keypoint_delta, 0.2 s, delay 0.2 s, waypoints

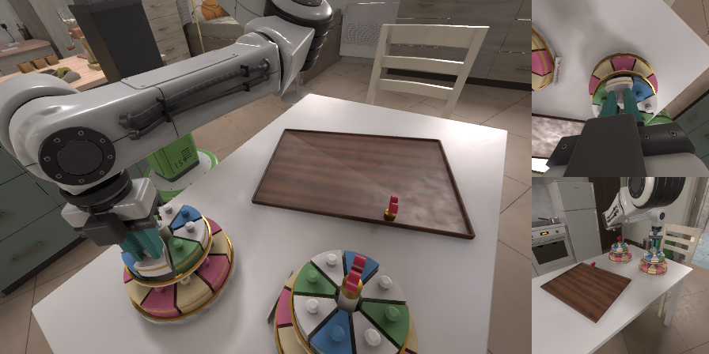R -217 317 211, 0 100 0, -99 0 -10, 16. Base. Camera 484, -7 66 75, 99 10 0

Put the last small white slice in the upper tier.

R500519501496500499505500500 B500500500
